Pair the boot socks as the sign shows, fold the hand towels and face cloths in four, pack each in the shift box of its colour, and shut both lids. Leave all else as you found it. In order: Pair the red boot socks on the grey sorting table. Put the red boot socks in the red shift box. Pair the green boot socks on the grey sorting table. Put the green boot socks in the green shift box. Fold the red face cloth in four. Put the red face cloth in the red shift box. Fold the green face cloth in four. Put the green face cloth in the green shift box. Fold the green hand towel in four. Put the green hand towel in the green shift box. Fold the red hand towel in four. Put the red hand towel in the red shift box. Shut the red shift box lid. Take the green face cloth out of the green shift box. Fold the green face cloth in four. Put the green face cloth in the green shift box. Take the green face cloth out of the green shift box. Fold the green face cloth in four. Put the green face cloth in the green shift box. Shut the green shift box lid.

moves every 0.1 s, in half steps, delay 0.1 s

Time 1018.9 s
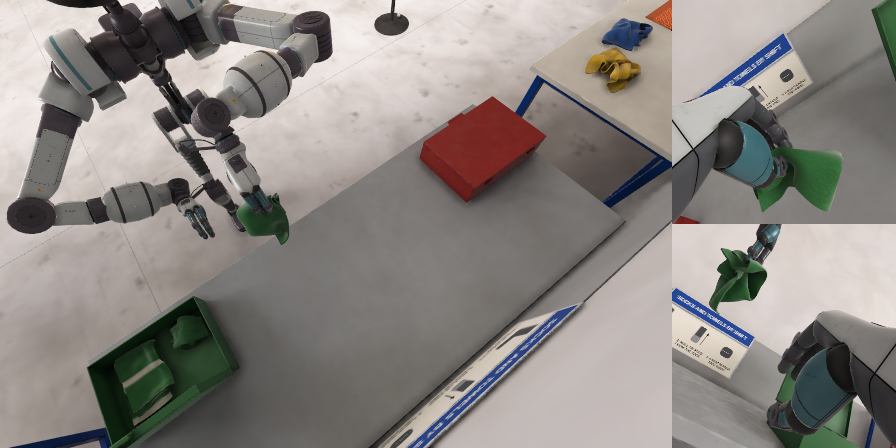C565 R360763372554543427526410466045t521525654i530590655m506591655e237710367 L427695361510598486442517579004t515440649i531418653m506413654e468660488

hold
hold
hold
hold
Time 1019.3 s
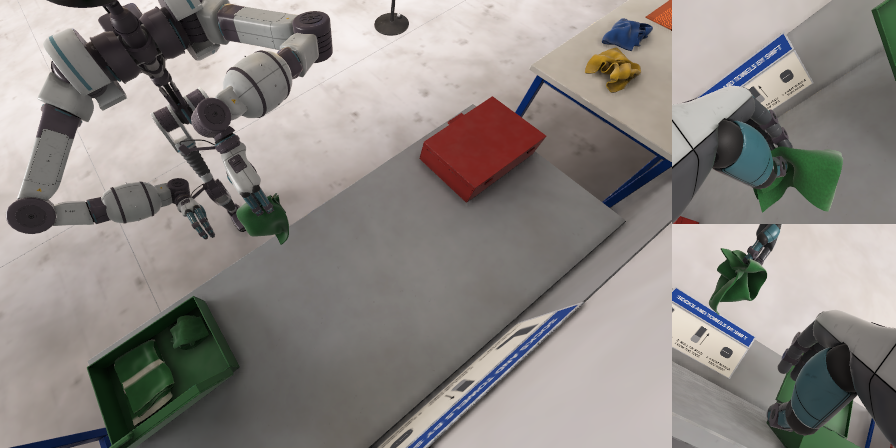C565 R360763372554543427526410466045t521525654i530590655m506591655e237710367 L427695361510598486442517579004t515440649i531418653m506413654e468660488

hold
hold
hold
R508492499498496498500
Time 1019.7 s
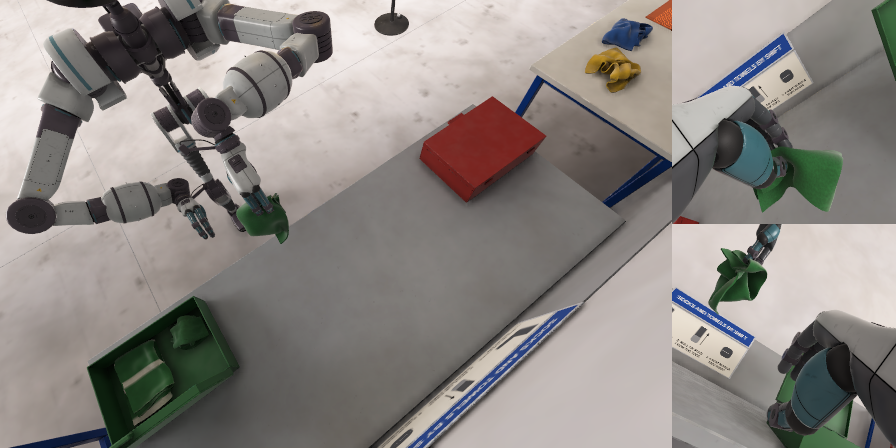C565 R360763372554543427526410466045t521525654i530590655m506591655e237710367 L427695361510598486442517579004t515440649i531418653m506413654e468660488

R520484499495490493500
R531474498493482491500
R538468499493478491500e503476490
R541466497493476491500e508472489
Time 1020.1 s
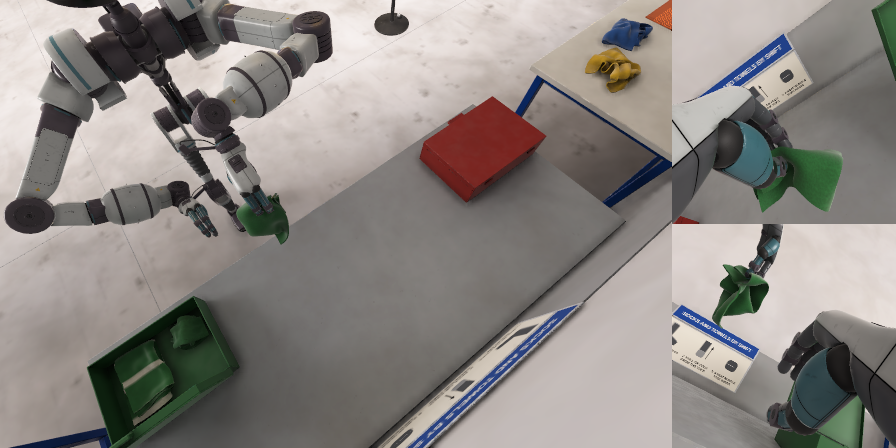C565 R368756372565535433524406474045t521525654i530590655m506591655e238708366 L427695361510598486442517579004t515440649i531418653m506413654e468660488

R543466496491476491500
R543466498491476491500 L500500500
R543464498493476489500
R541464495493476489500
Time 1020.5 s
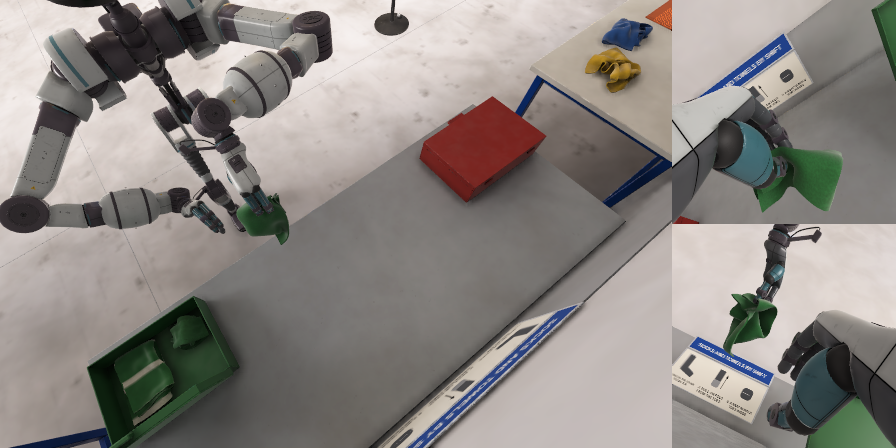C565 R377749372577527442521404482045t521525654i530590655m506591655e240703364 L427695361510598486442517579004t515440649i531418653m506413654e467660488

R541466497491476491500e516476488
R537468497491480491500e520478488
R533472496495482491500 L500500500
R527480497497486494500
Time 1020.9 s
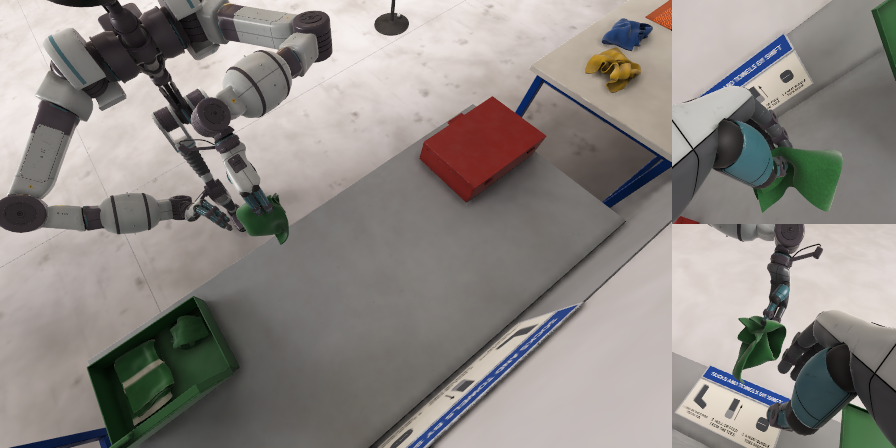C565 R385742372586519453516402491045t521525654i530590655m506591655e243699362 L427694361510598486442517579004t515440649i531418653m506413654e467659488

R518488500496490497500
R508492499
R502496498500498500500
hold
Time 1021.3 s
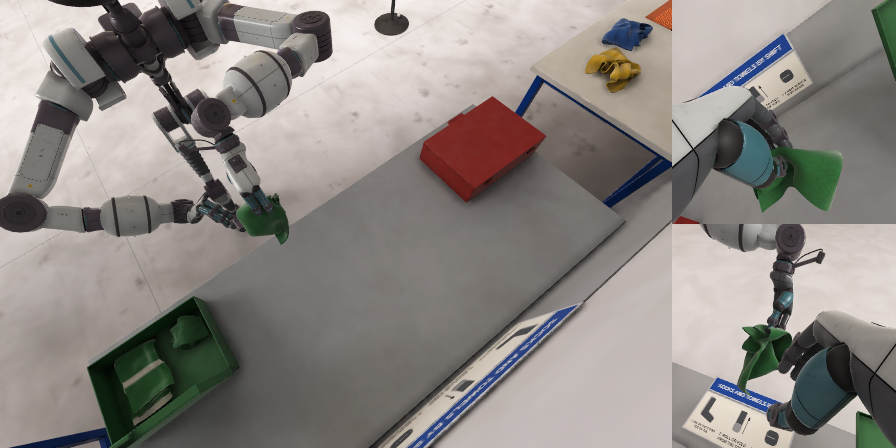C565 R388740372589517457516402493045t521525654i530590655m506591655e244698361 L427695361510598486442517579004t515440649i531418653m506413654e467660488

hold
L502500502500506500500
L503500504500514500500
L507500507500522500500
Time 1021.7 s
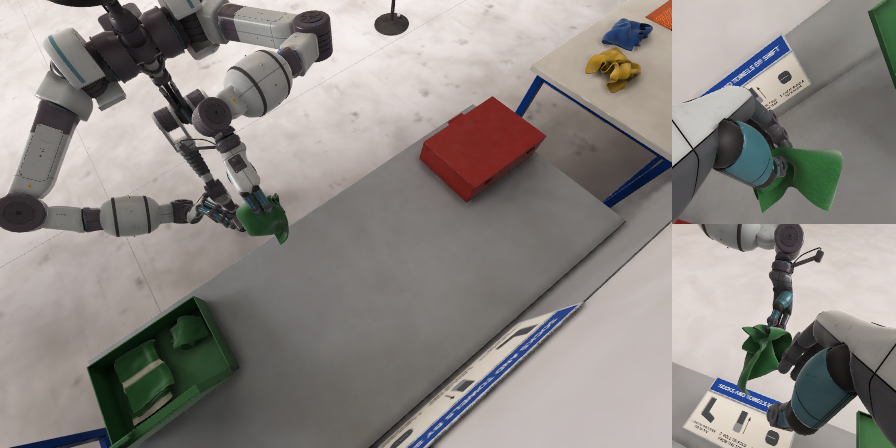C565 R387740372589517457516402493045t521525654i530590655m506591655e244698361 L427695361509598485446517582004t515440649i531418653m506413654e468660490

R500500502 L509500507500528500500
L509500507500532500500
L509500507500532500500
L507500507500532502500
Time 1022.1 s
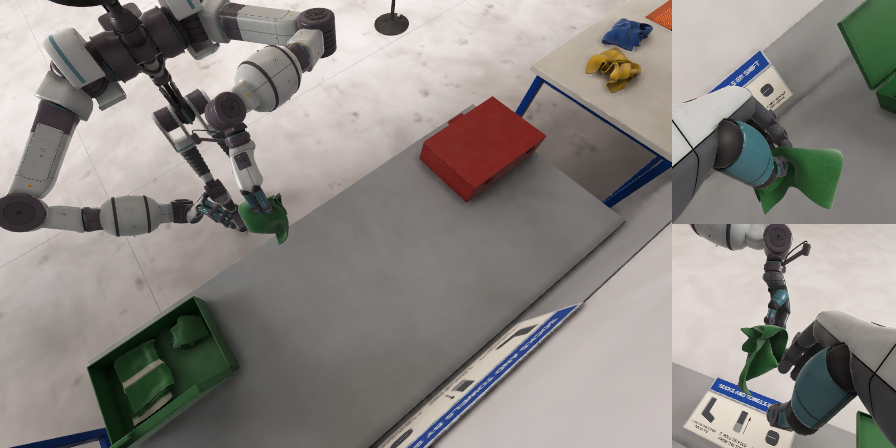C565 R387740372589517457516402493045t521525654i530590655m506591655e244698361 L429694363507598484465517592004t516440650i531418653m506414654e471662497

L509502507500532502500e513506536
L509502507500532502500t508479490
L509500507500532500500
L507498507500532500500
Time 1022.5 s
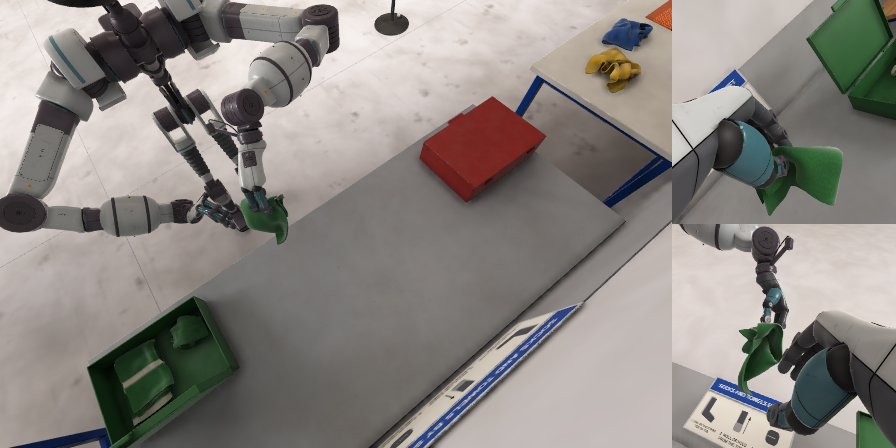C565 R387740372589517457516402493045t521525654i530590655m506591655e244698361 L430695364503598483488517598005t518440650i531417654m506414654e473664503

L509500507500532502500
L509500507500532502500
L509502507500532502500
L507502507500532502500
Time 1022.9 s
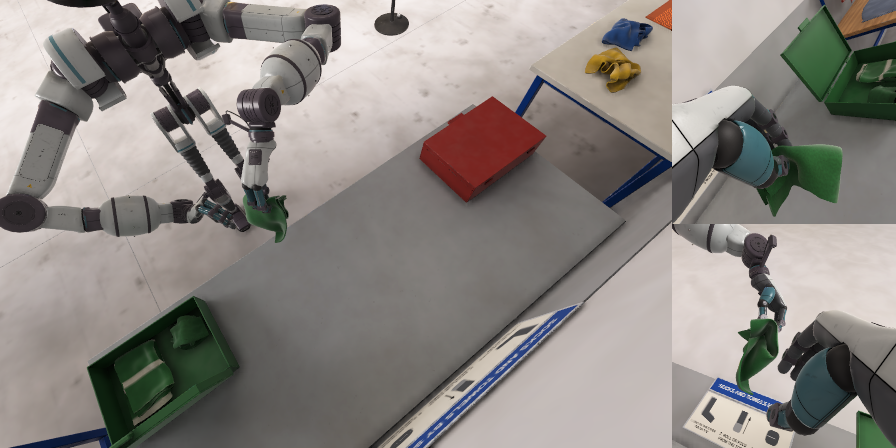C565 R387740372589517457516402493045t521525654i530590655m506591655e244698361 L432694366499598482512518598005t519441650i531417654m506414654e474667506

L509500507502532502500e501508504
L507500507502532500500e500506500
L507500505500532500500e499512496
L507502505500532502500
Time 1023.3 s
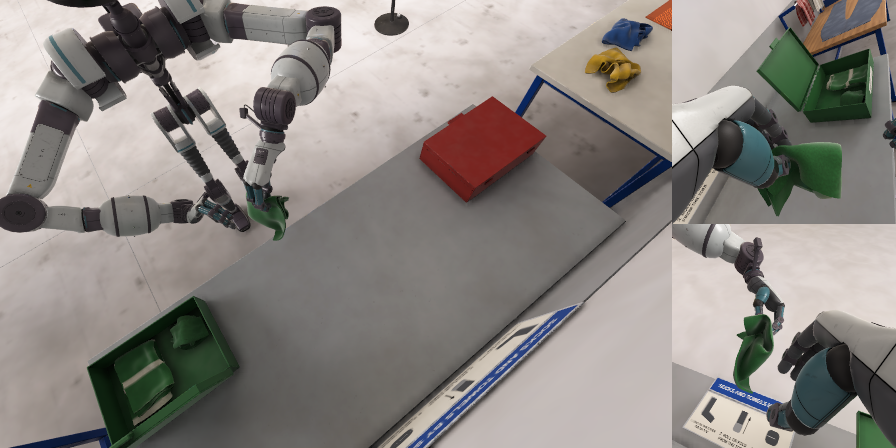C565 R387740372589517457516402493045t521525654i530590655m506591655e244698361 L433694367495598483535517592005t520441650i531416654m505415654e475669507

L509500507502532502500
L507502507502532500500
L507500505500532500500
L507500505500532500500
